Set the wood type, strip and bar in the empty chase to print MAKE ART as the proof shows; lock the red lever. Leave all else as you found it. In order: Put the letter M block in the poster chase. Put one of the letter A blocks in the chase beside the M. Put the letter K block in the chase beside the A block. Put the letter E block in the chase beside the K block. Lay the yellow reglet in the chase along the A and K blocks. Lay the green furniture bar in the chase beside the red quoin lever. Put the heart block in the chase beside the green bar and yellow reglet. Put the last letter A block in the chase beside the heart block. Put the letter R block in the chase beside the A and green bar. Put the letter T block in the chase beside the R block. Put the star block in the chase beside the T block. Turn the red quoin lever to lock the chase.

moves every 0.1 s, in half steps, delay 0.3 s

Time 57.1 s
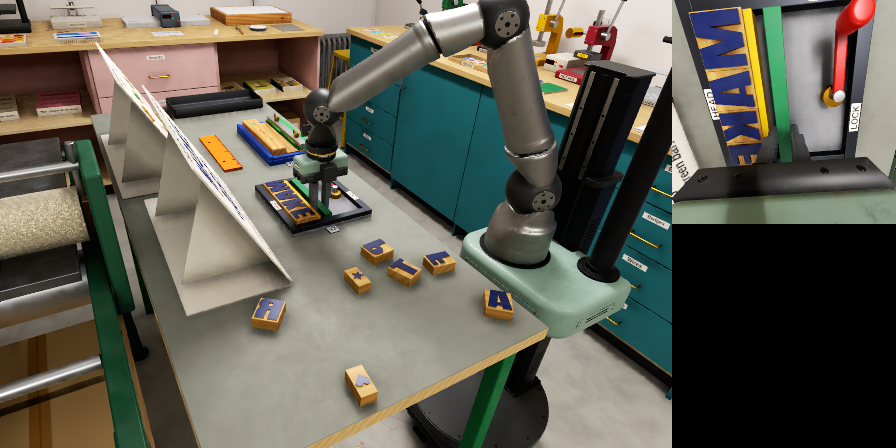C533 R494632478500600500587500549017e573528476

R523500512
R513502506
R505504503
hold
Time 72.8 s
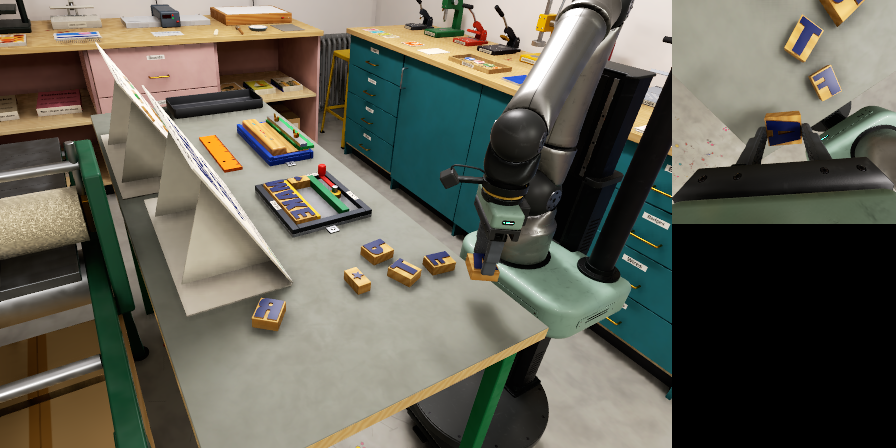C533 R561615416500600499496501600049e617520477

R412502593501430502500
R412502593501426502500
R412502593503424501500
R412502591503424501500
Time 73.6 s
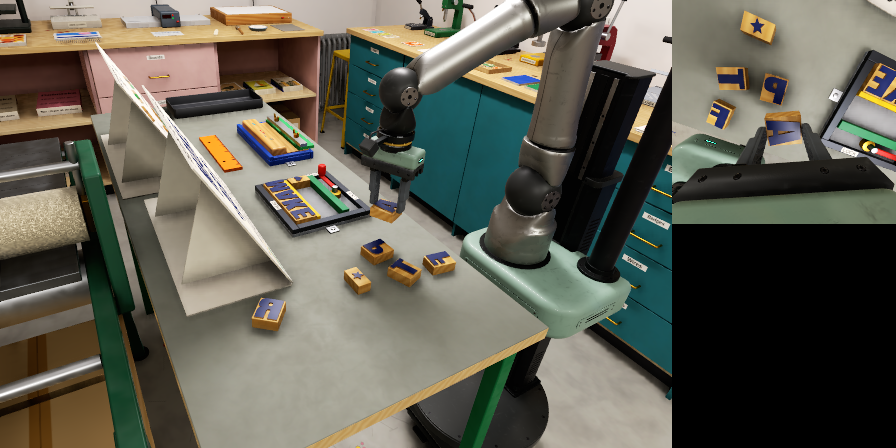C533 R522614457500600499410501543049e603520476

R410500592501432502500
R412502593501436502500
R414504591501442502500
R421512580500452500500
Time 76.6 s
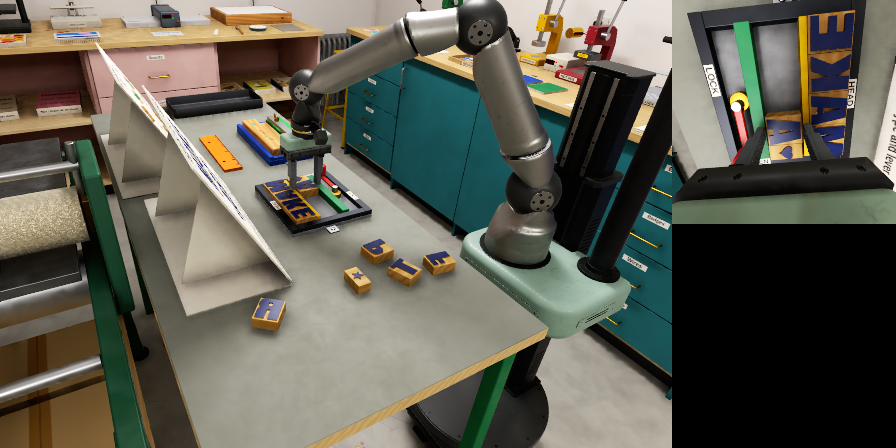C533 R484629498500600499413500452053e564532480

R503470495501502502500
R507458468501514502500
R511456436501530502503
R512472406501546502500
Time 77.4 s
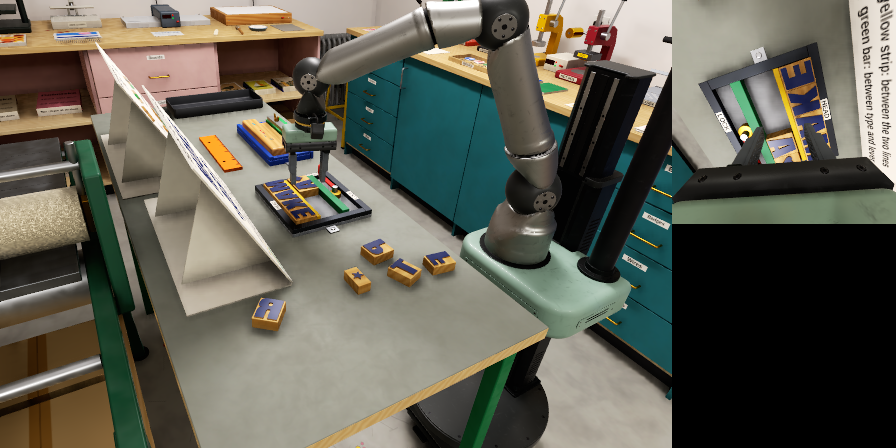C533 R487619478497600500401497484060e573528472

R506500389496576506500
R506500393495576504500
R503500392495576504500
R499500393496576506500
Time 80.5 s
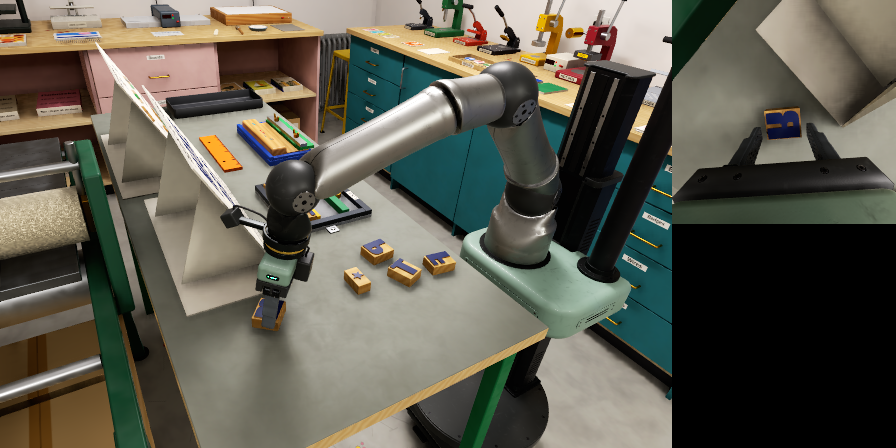C533 R477631392486599503518500598063e563549429

hold
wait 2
R500486500
R501466502500498500500
R507438508500494500500
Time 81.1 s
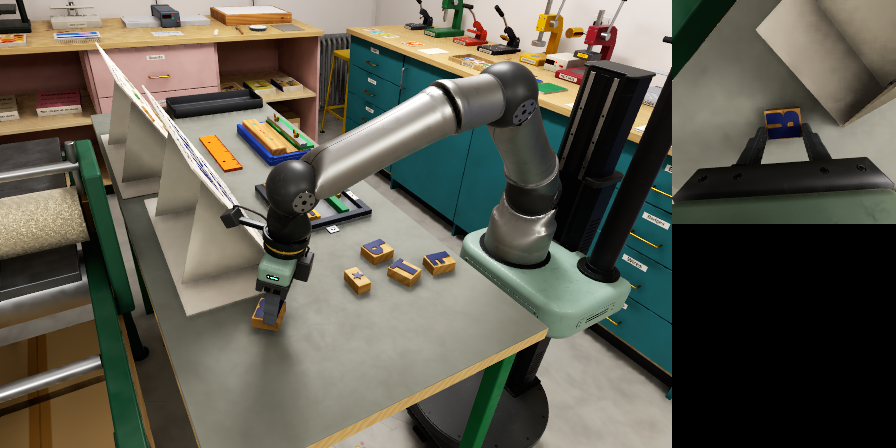C533 R477631392486599503518500598049e563549429

R519422519499488498500
R538434553501468496500
R553460588504446494500
R551482606504432492500
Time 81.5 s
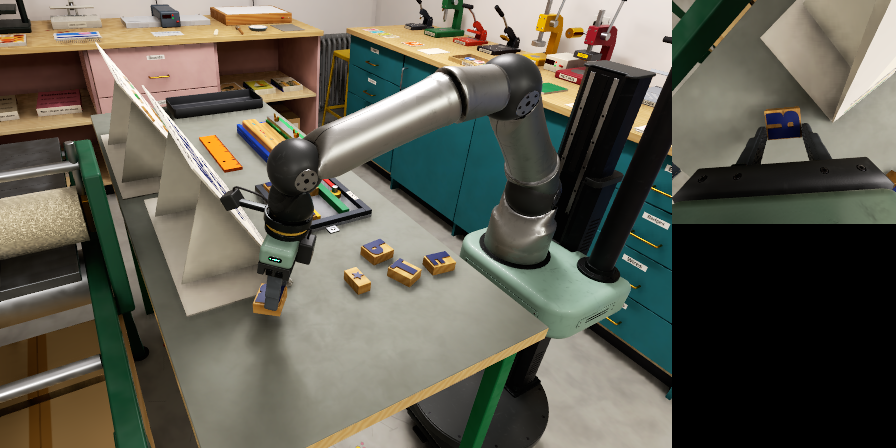C533 R478621393486599502514500599049e565546431

R537496610504426492500
R523502610502424493500
R516500608502424493500
R511500606501422496500
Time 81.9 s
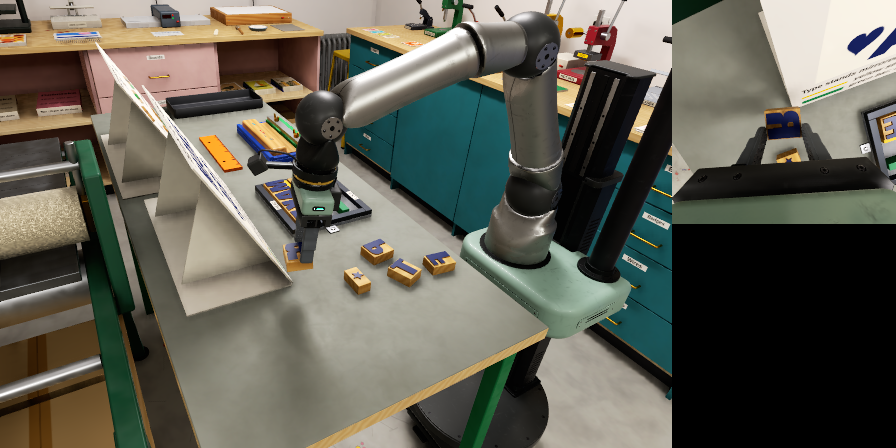C533 R488613413490599499471498596049e574533446

R506500603499422496500
R501498602499422496500
R499500601497422497500
R496500606496422499500
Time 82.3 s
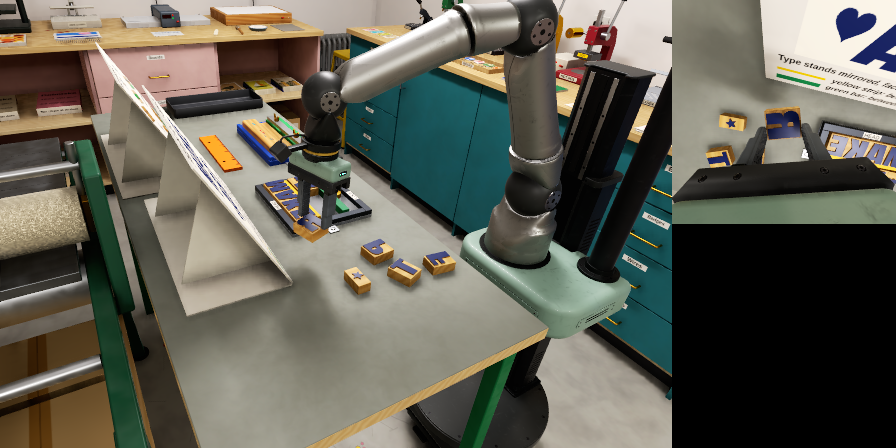C533 R492613440496600495418500557049e578527463

R494500611496424499500
R491500616496426499500
R489502617494428500500
R488514607492438502500
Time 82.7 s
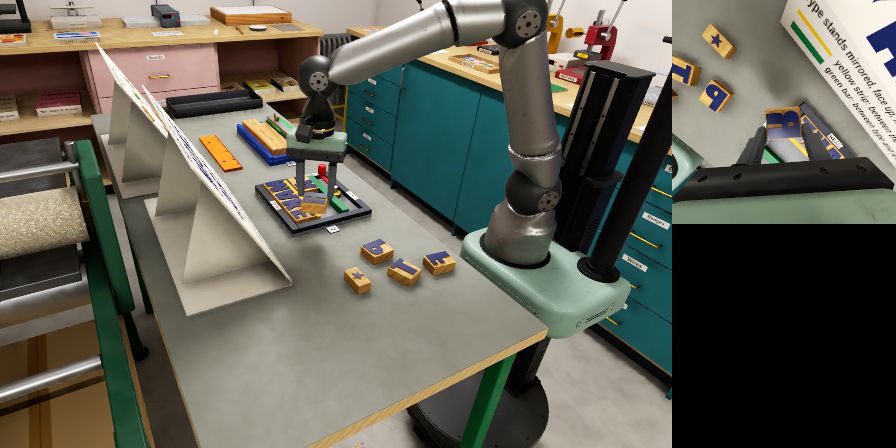C533 R491613464502600491400502501049e576527471

R490528587494450502500
R493534551498472501500
R497532518500490500500
R499520503
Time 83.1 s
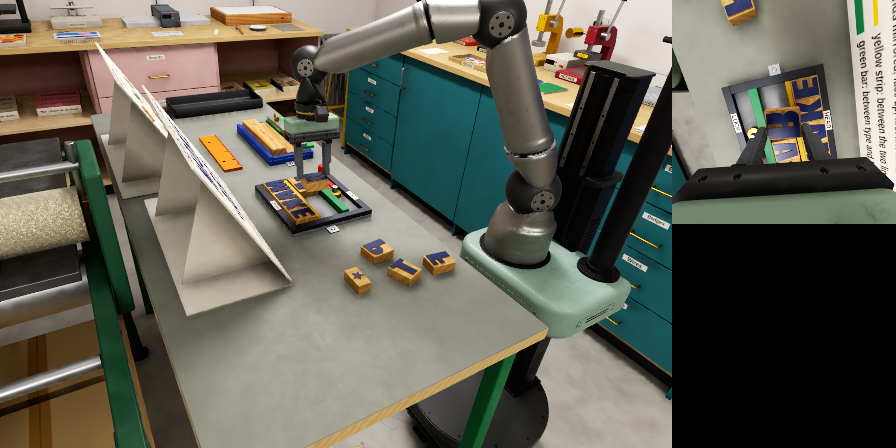C533 R489616487507599488410500455049e569530479

R500510500
hold
hold
hold
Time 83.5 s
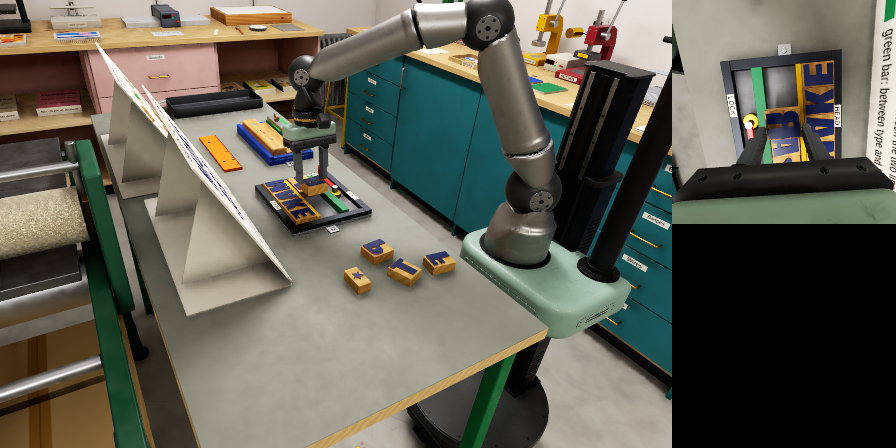C533 R488621490507599488413500452049e567531480

R500508500
R500518500498500501500
R503522501e494504494
R503522501e494504494
R499520503
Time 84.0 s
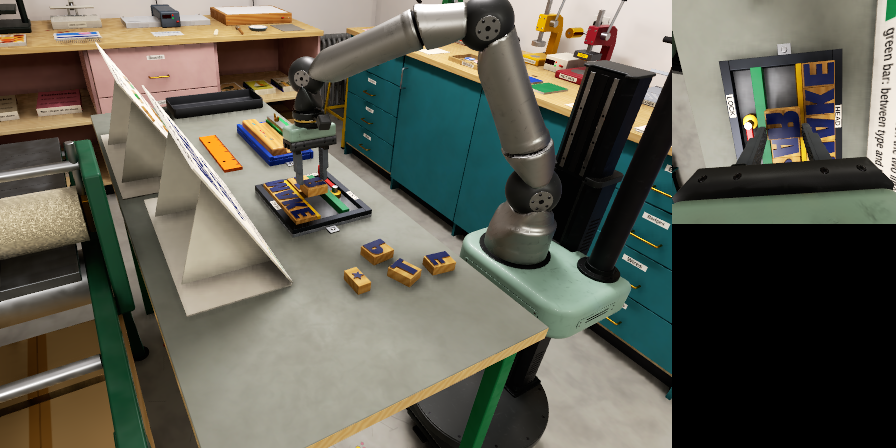C533 R488623489507599488413500452049e566531480

R498516507
R499512504
R498508501
R498504501
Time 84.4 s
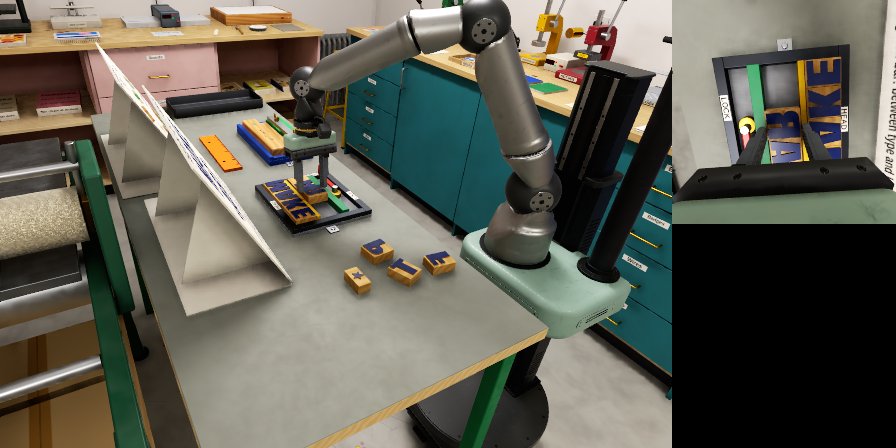C533 R488627490507599487413500452049e565532480

hold
hold
R501502502500500500510
R501502502500500500504
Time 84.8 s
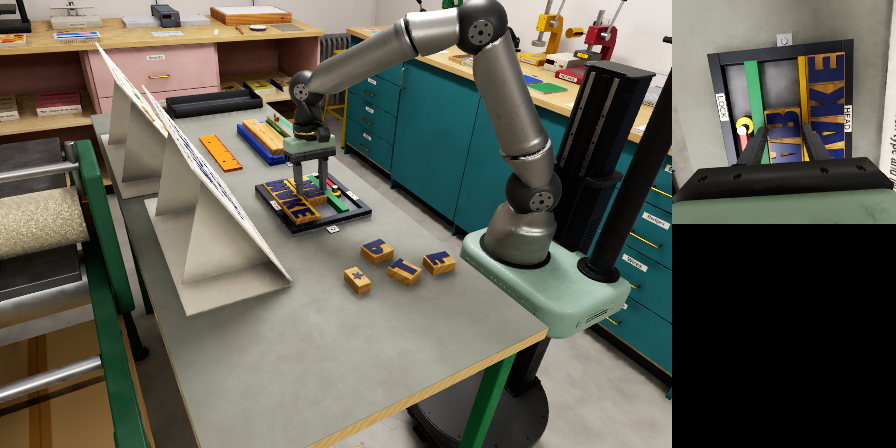C533 R488629490507599487412500452049e564532480

R497500499
R499498498
R502490499
R500480500
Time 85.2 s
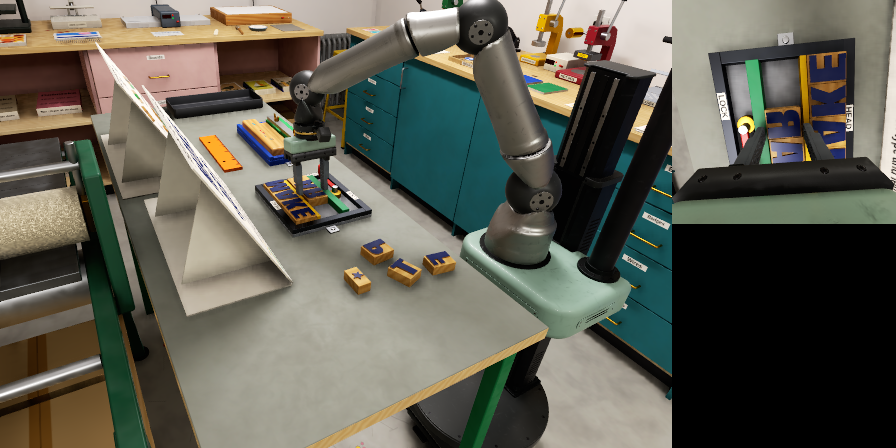C533 R488629490507599487412500452053e564532480

R509466489502506499500
R524456465504514499500
R543462438504524499504
R558482418506536498500
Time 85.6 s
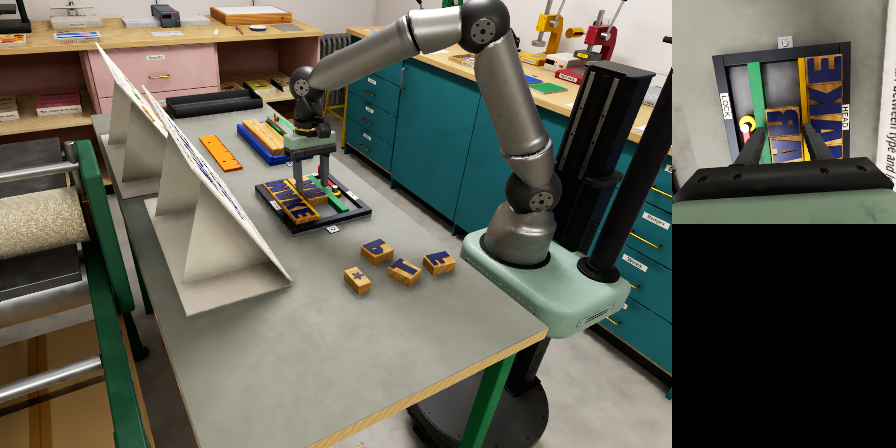C533 R489626490507599487412500452053e565532480

R565496408508546498505
R566500403508550498500
R566500403508554498500
R566500405508556499500
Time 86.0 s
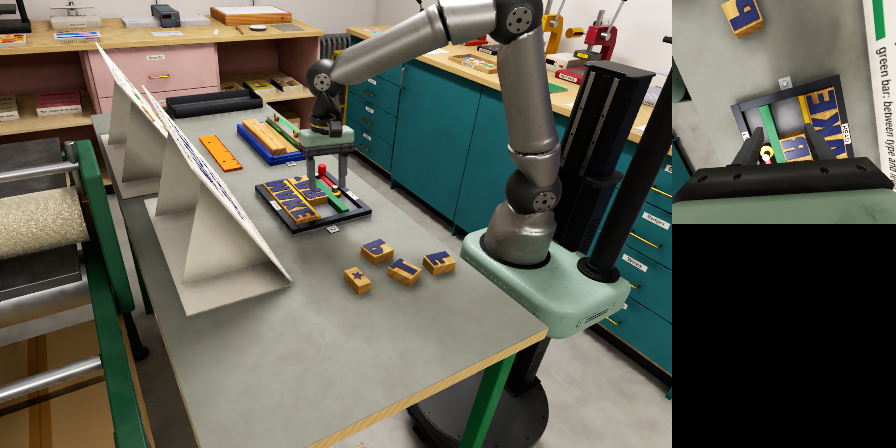C533 R501619472505599491402503478063e581525474

R566500405508556499500
R566500405506556500500
R566500403506554500500
R566500403504550501500
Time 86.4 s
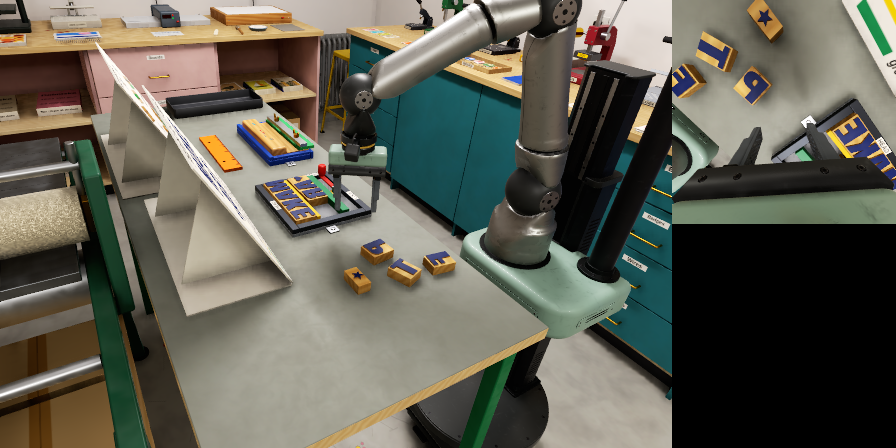C533 R516619451502600495402503520063e594521472

R560508411504544501500
R552520427502536499500
R536528449500524500500
R517530476500510500500
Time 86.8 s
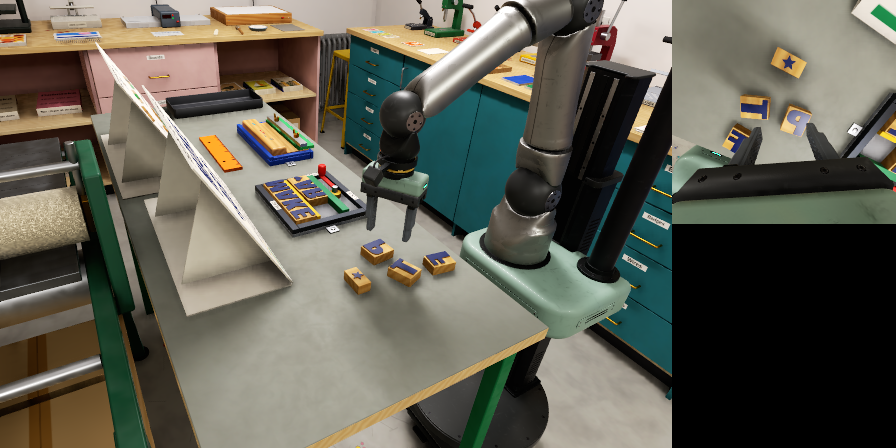C533 R530620430500600499417500555063e600521471

R504522492
R499512498
hold
R499502503
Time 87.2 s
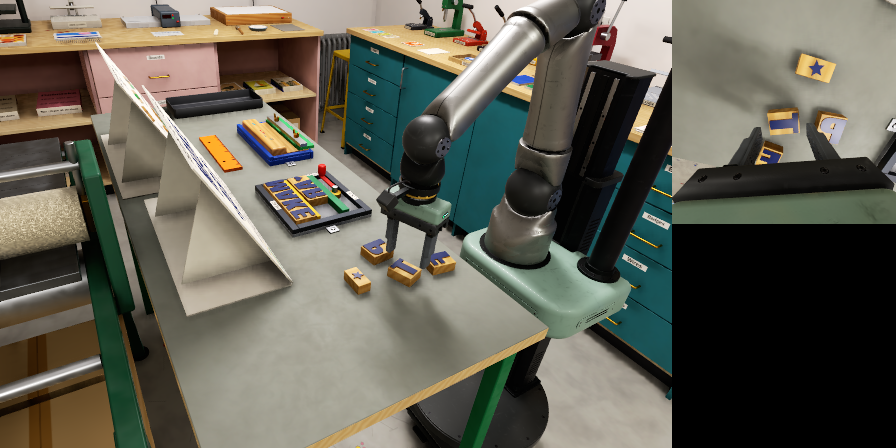C533 R535626423500600500423500564063e599521468

hold
hold
hold
R500508500
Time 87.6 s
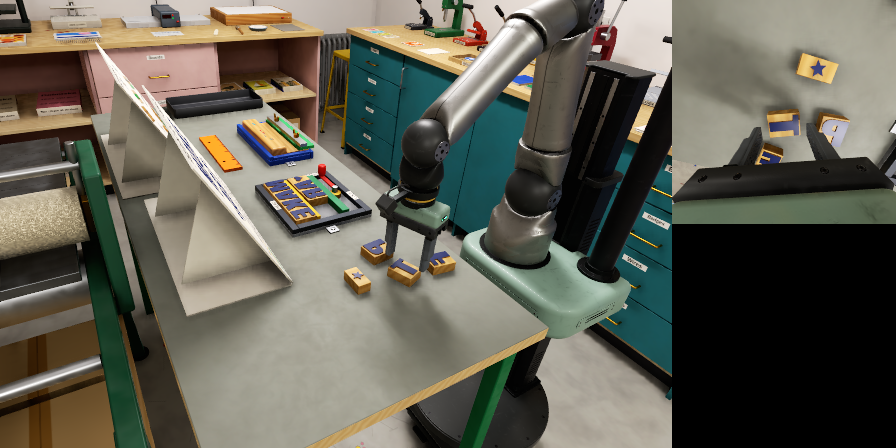C533 R535627423500600500423500564063e598521468

R498516501
R498520501
R500518500
R500512500
hold
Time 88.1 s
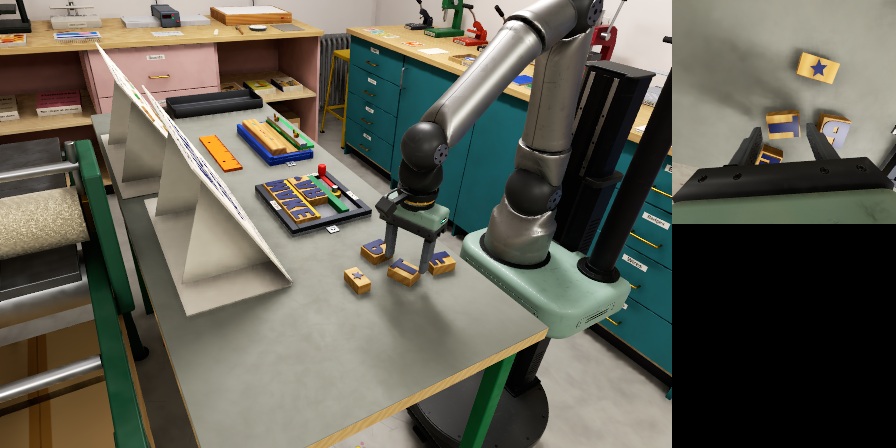C533 R535629423500600500423500564063e597521467

hold
R500500500500500500479
hold
hold
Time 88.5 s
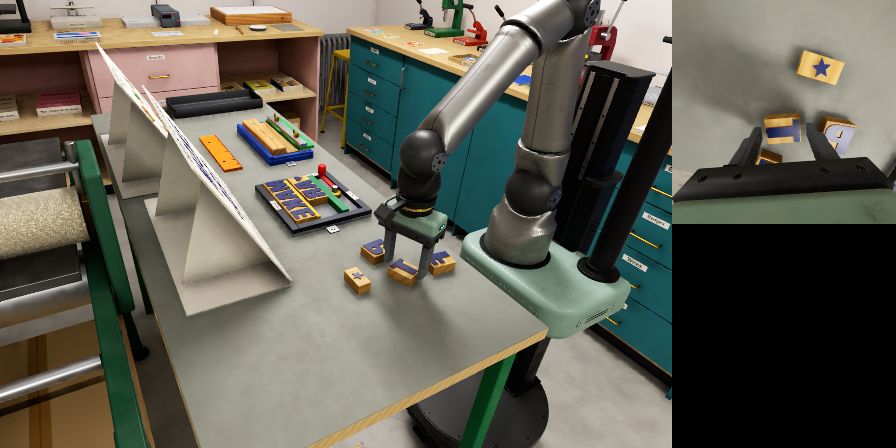C533 R535631423500600500423500564063e596522466

hold
hold
R500500500500500500490
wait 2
R500486500
R499470503
R488448516500492500500
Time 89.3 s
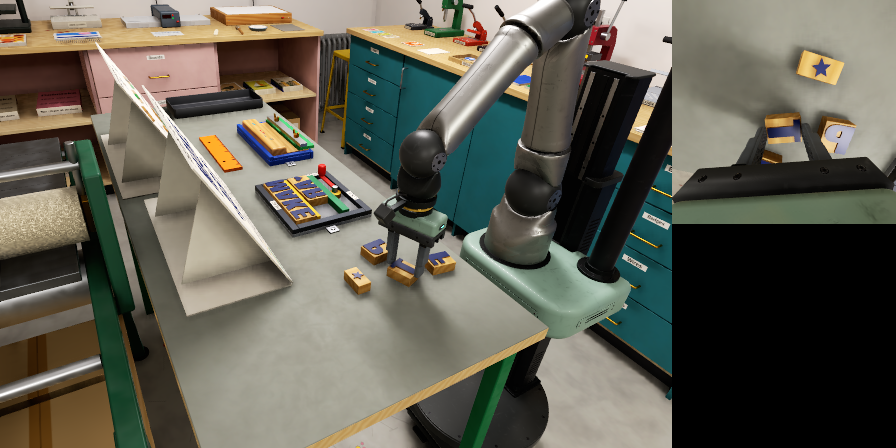C533 R535631423500600500423500564049e596522466

R474434536500482500500
R454440561500466500500
R440458582500450500500
R431478593502440499500
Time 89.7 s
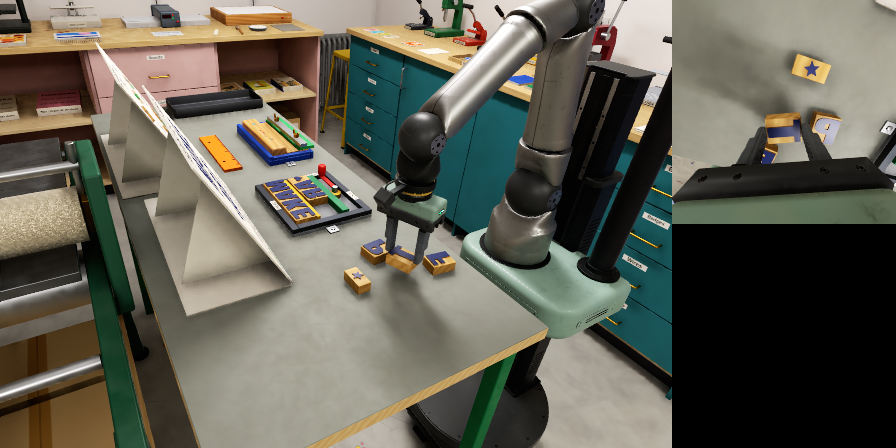C533 R532620427500600500419500558049e600521470

R430492596503434501500
R428500597501432502500
R428500597500432500500
R428502597500434500500
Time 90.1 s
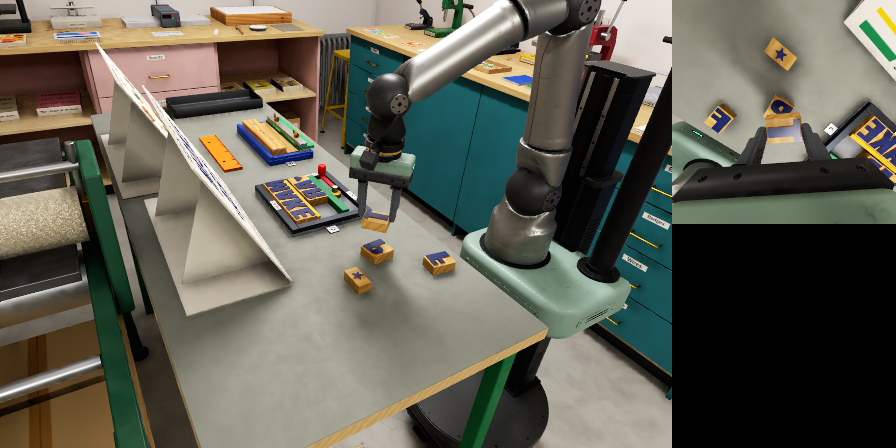C533 R517614447500600500402500518049e597521472

R429504594501438502500
R439512585501448502500
R451522568501462502500
R470528539501480502500
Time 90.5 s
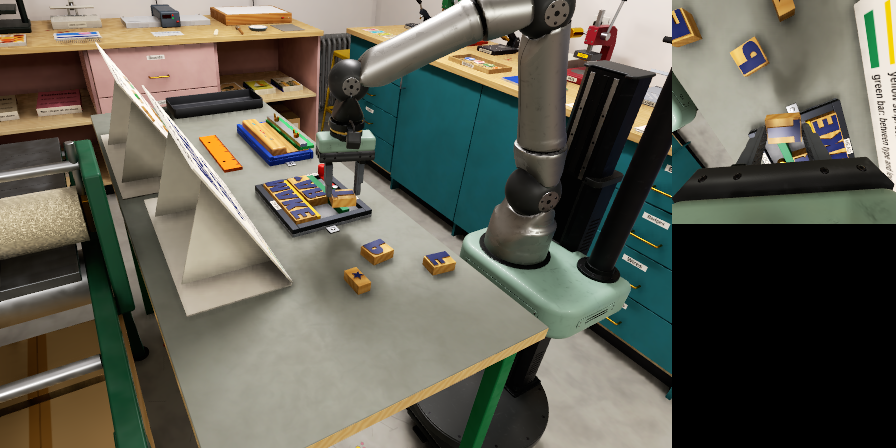C533 R503615466500600499403500474049e589523472

R492528513500492500500
R500518500
R500508500
hold
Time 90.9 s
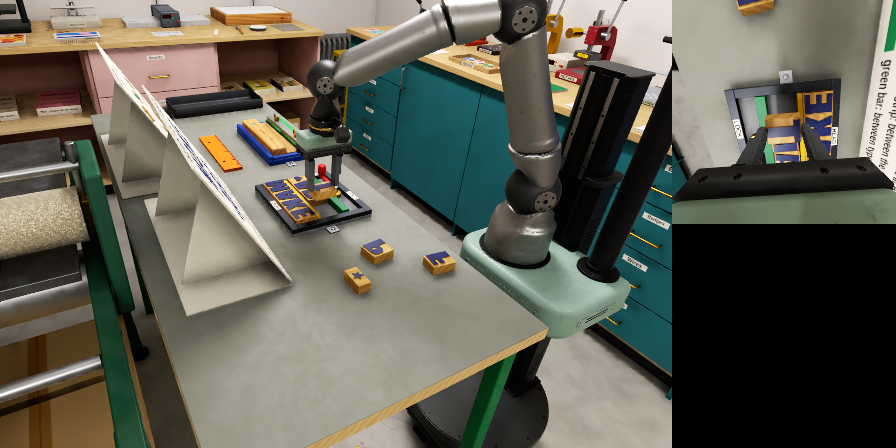C533 R494620478500600500413500451049e577526474

hold
R500500500
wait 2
R500508500
R500518500
R502524499
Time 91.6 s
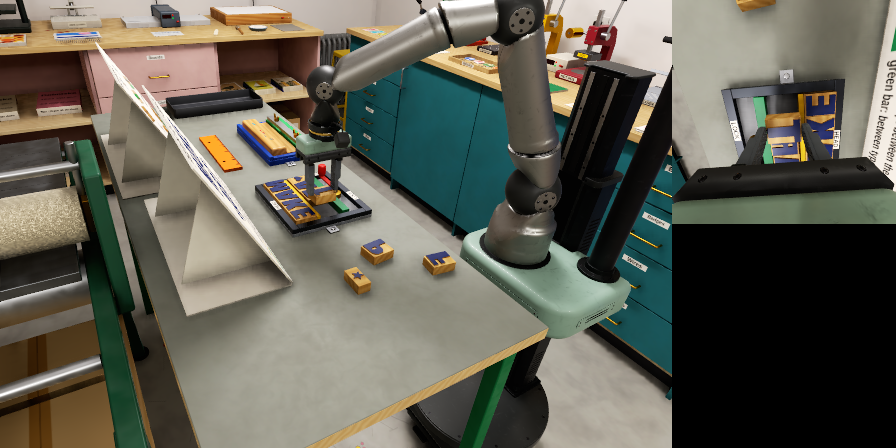C533 R494622478500600500413500451049e577526474

R503524501
R499520504
R498516507
R499512504
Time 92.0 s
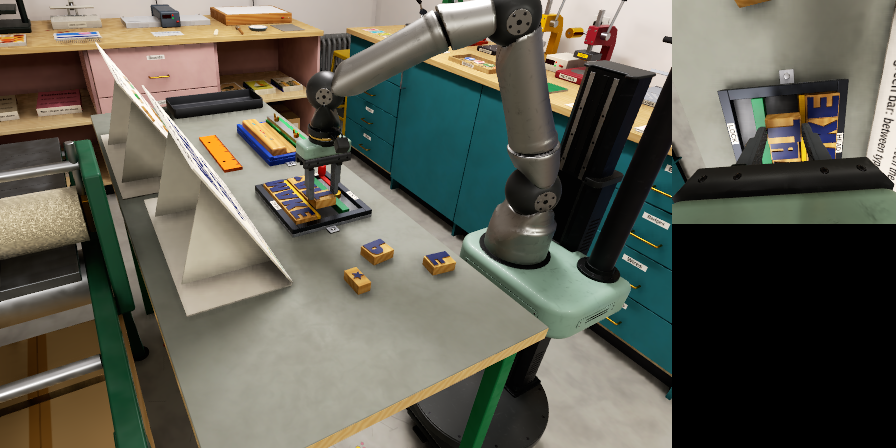C533 R495626478500600500413500451049e575527474

R500508500
hold
hold
R500502500500500500510
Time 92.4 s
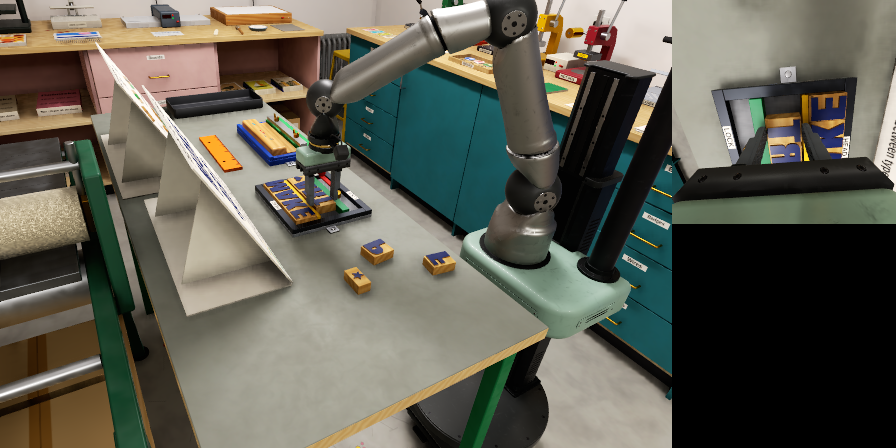C533 R494629479500600499413500451049e574528474

R500502500500500500504
hold
R497500499
R501494502
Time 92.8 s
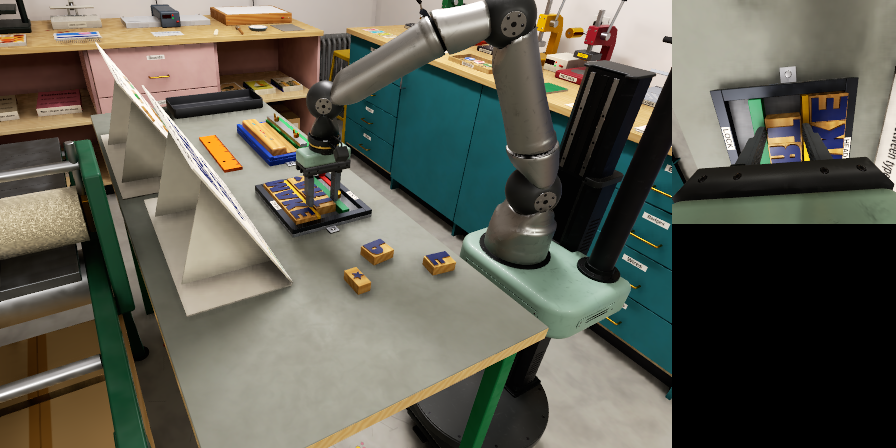C533 R495629479500600500413500451057e574528474

R501482502
R503470495500504500500
R510460467500518500500
R517458436500536500506
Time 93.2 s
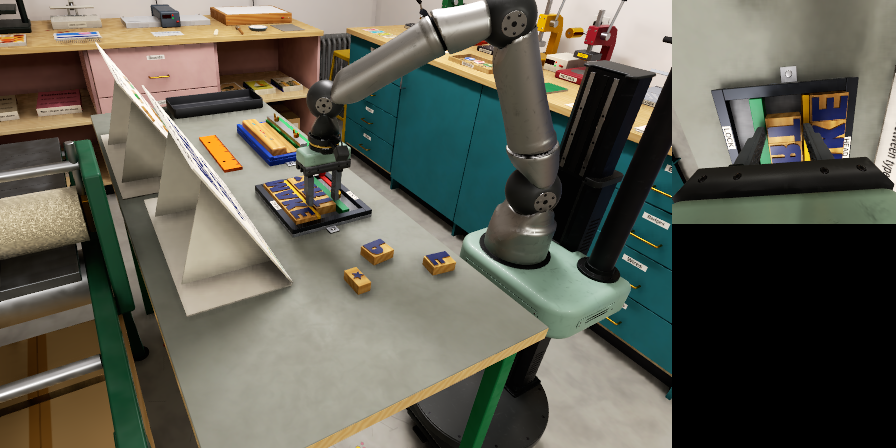C533 R495628479500600500413500451053e574527474

R524470410500556500500
R526490399500570500504
R528500398499576498500
R528502403499576498500
